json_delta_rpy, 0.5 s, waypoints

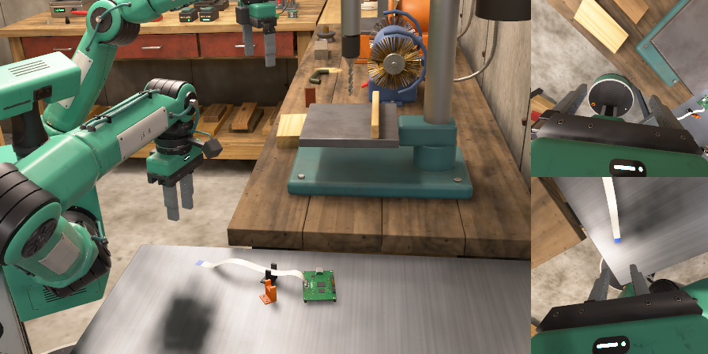R 275 -295 114, -3 3 -100, -77 -64 0, 36. L 574 -6 292, 0 0 -100, 0 -100 0, 110. Camera 45 -1264 637, 35 83 -43, 91 -41 -6

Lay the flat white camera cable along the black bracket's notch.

{"done": true}
